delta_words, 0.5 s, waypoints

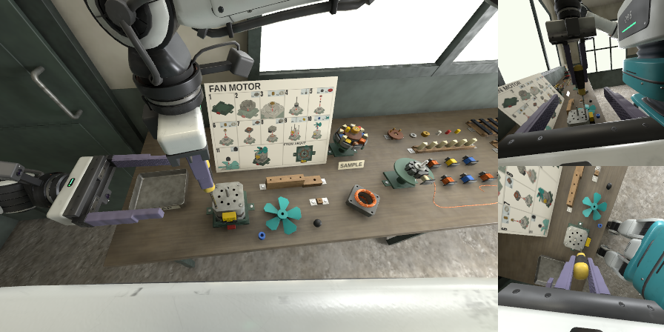R -87 295 193, 0 100 -1, 26 -1 -97, 28. L -179 316 184, 99 5 10, 10 0 -100, 112. Base. Head -1 54. Camera 1353, 0 81 59, 100 0 0

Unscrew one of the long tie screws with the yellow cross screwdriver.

R near 1 cw 67 close 28 L right 0 tipaway 0 B500500500
